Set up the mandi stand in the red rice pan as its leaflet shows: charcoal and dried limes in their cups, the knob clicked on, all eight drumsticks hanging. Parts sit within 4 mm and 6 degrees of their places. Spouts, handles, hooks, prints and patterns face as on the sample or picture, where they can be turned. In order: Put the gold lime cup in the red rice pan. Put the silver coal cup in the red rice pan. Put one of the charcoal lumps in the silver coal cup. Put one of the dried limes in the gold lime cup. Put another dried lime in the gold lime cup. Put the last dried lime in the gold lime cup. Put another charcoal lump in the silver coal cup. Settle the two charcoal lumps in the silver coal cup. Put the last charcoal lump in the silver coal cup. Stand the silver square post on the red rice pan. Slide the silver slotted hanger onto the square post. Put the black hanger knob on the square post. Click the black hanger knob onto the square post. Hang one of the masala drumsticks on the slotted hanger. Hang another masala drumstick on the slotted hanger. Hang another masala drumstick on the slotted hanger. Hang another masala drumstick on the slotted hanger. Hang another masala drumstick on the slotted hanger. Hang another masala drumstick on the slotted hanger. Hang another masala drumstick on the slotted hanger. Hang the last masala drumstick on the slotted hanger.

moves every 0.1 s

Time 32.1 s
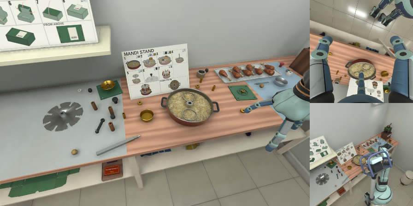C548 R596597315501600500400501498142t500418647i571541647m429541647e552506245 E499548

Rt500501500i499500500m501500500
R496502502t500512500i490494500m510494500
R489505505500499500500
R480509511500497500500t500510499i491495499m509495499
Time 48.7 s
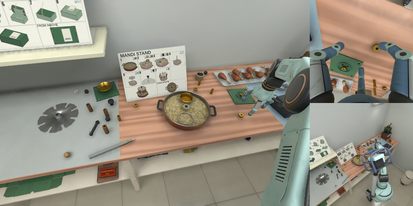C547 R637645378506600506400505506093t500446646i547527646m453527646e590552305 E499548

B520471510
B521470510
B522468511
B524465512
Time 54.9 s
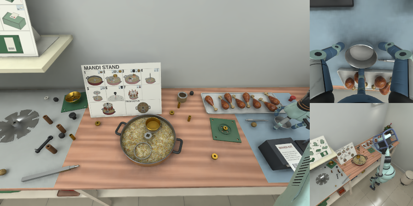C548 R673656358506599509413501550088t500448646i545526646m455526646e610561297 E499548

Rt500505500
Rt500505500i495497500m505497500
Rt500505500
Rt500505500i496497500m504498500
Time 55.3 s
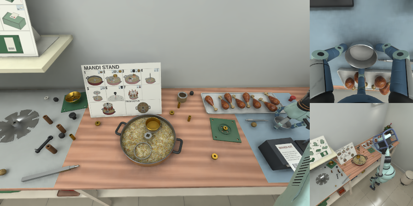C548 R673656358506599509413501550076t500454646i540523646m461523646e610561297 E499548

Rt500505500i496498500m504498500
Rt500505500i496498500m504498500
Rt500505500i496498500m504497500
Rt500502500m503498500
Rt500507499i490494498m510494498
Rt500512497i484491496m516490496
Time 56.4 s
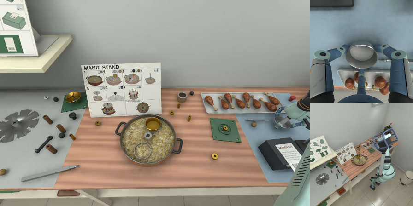C548 R672656358506599509413501550068t500458646i536521646m464521646e610561297 E499548

R495487499500501500500
R488480497500502500500
R476476495500504500500
R466475493500506500500
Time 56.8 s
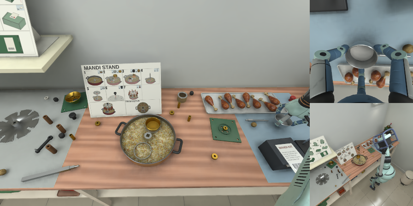C548 R667648357506599509415500553068t500458646i536521646m464521646e605553296 E499548

R457476491500507500500
R452480490500507501500
R449483490499507501500
R449487491499507501500
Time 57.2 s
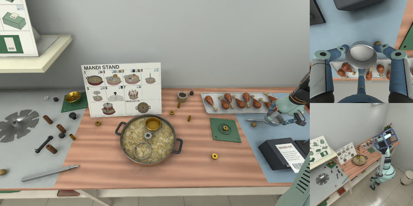C548 R646639353507599509421500561068t500458646i536521646m464521646e591536291 E499548

R448491492499506500500
R448493492499505500500
R447495491500505501500
R447497491500505501500
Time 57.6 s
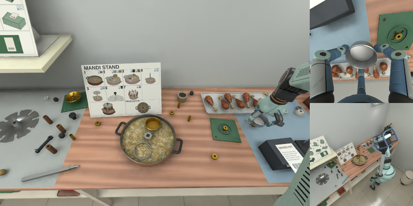C548 R623636349508599508427500568068t500458646i536521646m464521646e578525285 E499548

R448498491499505501500
R447499491499505501500
R448500491500504501500
R448501491500504501500
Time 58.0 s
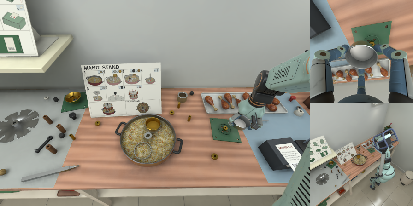C548 R600635346508599508432500573068t500458646i536521646m464521646e567519279 E499548

R449501491499504500500
R447500490499505500500
R447500489500505501500
R448499489500505501500
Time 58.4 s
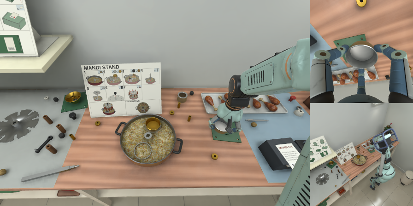C548 R576636342509599507438501578068t500458646i536521646m464521646e558515274 E499548

R448499489500505501500
R448499489500505501500
R449498488500505501500
R449498488499505501500
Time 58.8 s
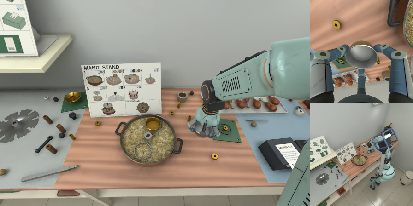C548 R553635337510599506444500583068t500458646i536521646m464521646e551513270 E499548

R449498487499505501500
R448498487500505501500
R449498487500505501500
R448498486499506501500
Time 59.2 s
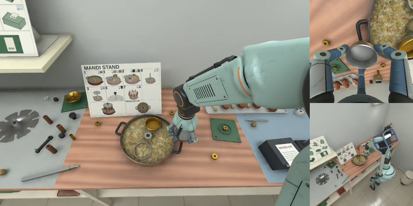C548 R530634331510599506451500587068t500458646i536521646m464521646e546513268 E499548

R449498486499506500500
R449499486500505500500
R452500487500505501500
R455501487499505501500
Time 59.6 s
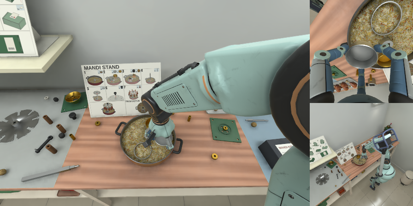C548 R508634325511599505458500591068t500458646i536521646m464521646e538514269 E499548

R461502489499504501500
R468504491500504501500
R473505493500503501500
R480506494500502501500
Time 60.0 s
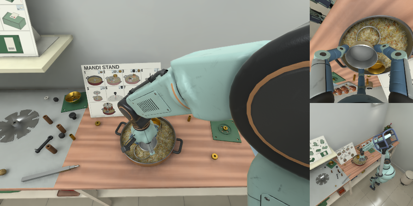C548 R493635321511599504464500593068t500458646i536521646m464521646e532516271 E499548

R488507496
R494507499
R498504500
hold
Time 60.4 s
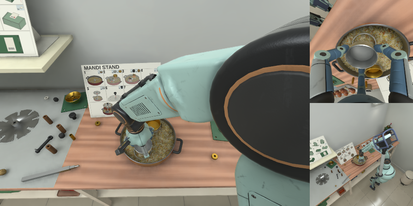C548 R489638320510599504465500594068t500458646i536521646m464521646e529518272 E499548

hold
hold
R500500500
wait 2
R499506501499500501500
R498512502497500502500
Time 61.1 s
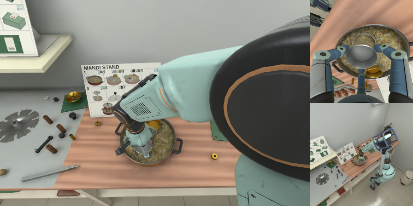C547 R489639320509600503465500593068t500458646i536521646m464521646e529518273 E499548

R498514502497501502500
R498513502498501502500
R499511500499500501500
R499509500
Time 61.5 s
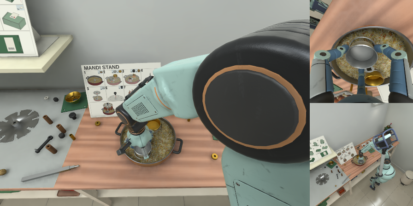C548 R488645320507600500465503594068t500458646i536521646m464521646e526521277 E499548

R500508500
R500507500
R500504500
hold
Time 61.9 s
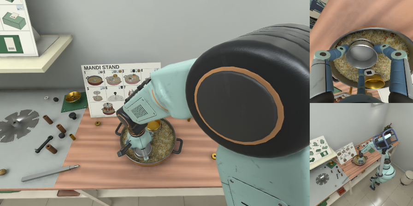C548 R488648320507600500465503594068t500458646i536520646m464521646e525522278 E499548

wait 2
Rt500510498i488494498m513492497
Rt500503499i496498499m504497499
Rt500499500i501500500m499500500
Rt500497500i503501500m497502500
Rt500495500i504502500m496503500
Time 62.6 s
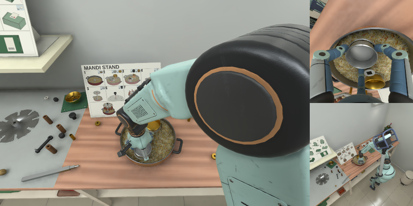C548 R488648320507600500465503594072t500456646i538521646m462522646e525522278 E499548

Rt500491500i508505500m492505500
Rt500493500i506504500m494503500
Rt500496500
hold
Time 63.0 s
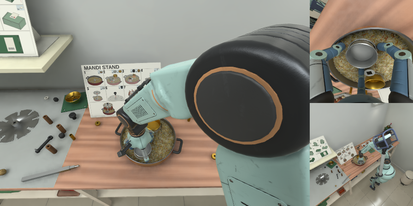C548 R488648320507600500465503594088t500448646i545526646m455526646e525522278 E499548

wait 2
R500498500
R500494500
R500489500
R500486500
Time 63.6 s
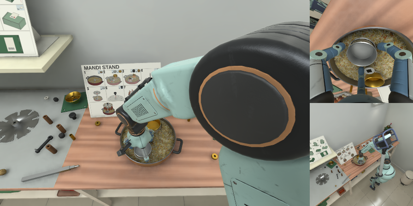C548 R488645320507600500465503594088t500448646i545526646m455526646e526521277 E499548

R500486500
R500487500
R500492500
hold
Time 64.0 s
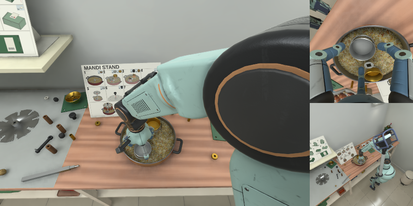C548 R488640320507600500465503594088t500448646i545526646m455526646e528519274 E499548

hold
Rt500501500i500500501
Rt500513504i496498503m504498503
Rt500536505i485494508m513493507
Rt500557498i477491508m524486509
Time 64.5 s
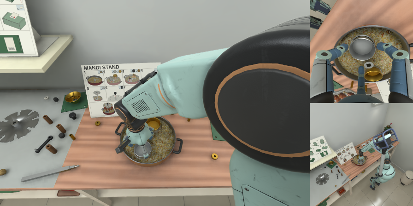C548 R488640320507600500465503594074t500462651i542524650m458524649e528519274 E499548

Rt500567483i473489506m525485506
Rt500549481m518489502
Ri488495500
Rm504497500
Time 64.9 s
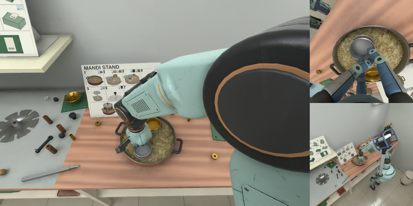C548 R488640320507600500465503594032t500528635i517515656m481510656e528519274 E499548

Rt500506495i496498499m504498500
Rt500495503m493505500
Rt500488508m492506500
Rt500488508
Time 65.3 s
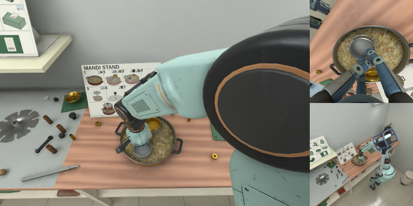C548 R488640320507600500465503594031t500526636i514513655m479512656e528519274 E499548

Rt500487507m491505499
Rt500486507m491505499
Rt500486506m491505499
Rt500486505m491505498
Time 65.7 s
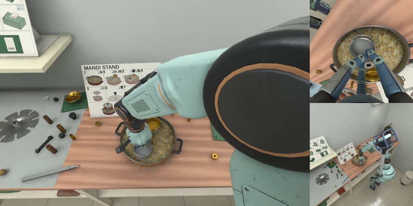C548 R488640320507600500465503594027t500509645i513513655m469518655e528519274 E499548

Rt500485505m491505498
Rt500485504m492505497
Rt500485503m492505497
Rt500485503m492504496
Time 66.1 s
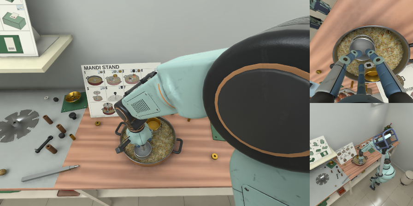C548 R488640320507600500465503594034t500491650i513513655m460524652e528519274 E499548

Rt500485502m496502497
Rt500485501m500500497
R500499501t500485500m504498497
R503495505t500487499m505497498
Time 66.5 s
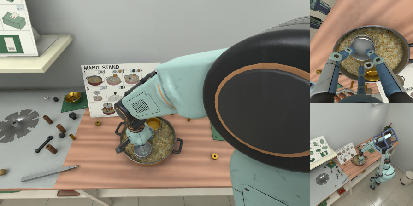C548 R488640320507600500465503594048t500472652i513513655m458524648e528519274 E499548

R507490510501501499500t500494498
R514487519502502499500t500502496
R520488528502503499500t500506496
R525489536503504499500
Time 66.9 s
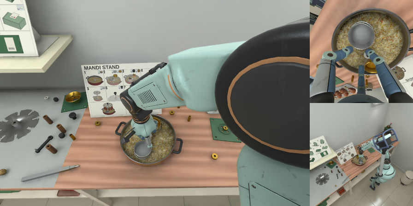C547 R493635327508600501467501594048t500468649i513513655m461523647e531518275 E499548

R528491541503504498500
R529493542504504498500
R530495543504504498500
R530498543504504498500
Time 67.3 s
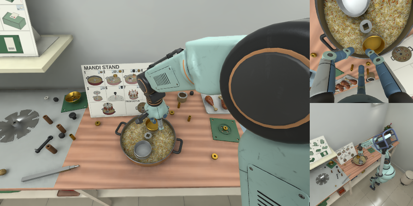C548 R507631347510599506474497596046t500472647i513513655m461523647e535520280 E499548

R530500543504504498500
R530501544504504498500
R531502543504504498500
R531503543504504498500
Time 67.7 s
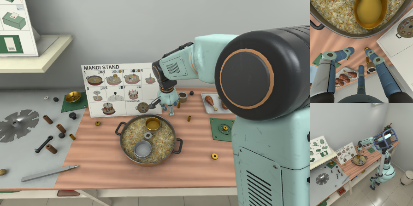C548 R521632366513599510480493598046t500472647i513513655m461523647e538526289 E499548

R531503543504503498500
R530503542504503499500
R531503543504504499500
R531504543504504498500
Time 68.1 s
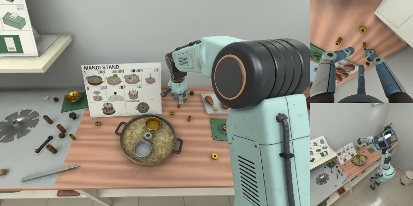C548 R535633385516598514485489598046t500472647i513513655m461523647e541534299 E499548

R530506542504504498500
R530509542505504498500
R530512542505504498500
R528514539505504498500
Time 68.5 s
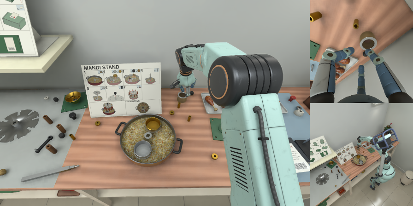C548 R549636403519596518491484598046t500472647i513513655m461523647e545547310 E499548

R525516535504503499500
R521516530504503499500
R517516524504502499500
R513515518503501499500
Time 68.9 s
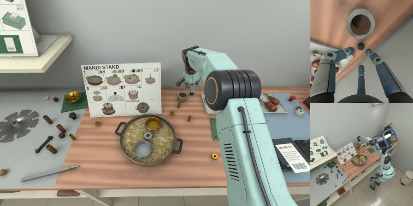C548 R559643416522595522495479598046t500472647i513513655m461523647e549562319 E499548

R510514513502501499500
R506512508
R503509505
hold
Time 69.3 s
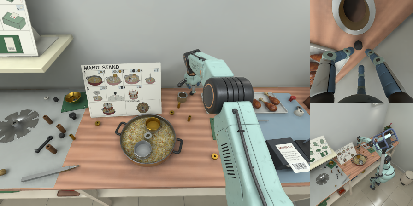C548 R562648420523595523496477597046t500472647i513513655m461523647e550569322 E499548

hold
hold
hold
R500500500500501500500
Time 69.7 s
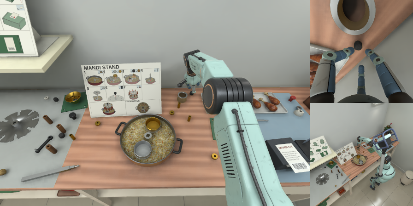C548 R562648421523595523496477597046t500472647i513513655m461523647e550569322 E499548

hold
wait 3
E499500
E484502
E455506
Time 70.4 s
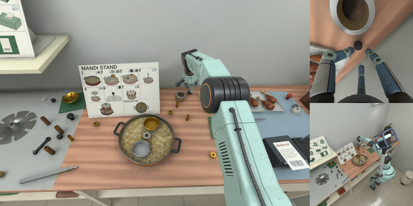C548 R556648423522595524493477597046t500472647i513513655m461523647e547569323 E497548

E424510
E403513
E403513
E423510
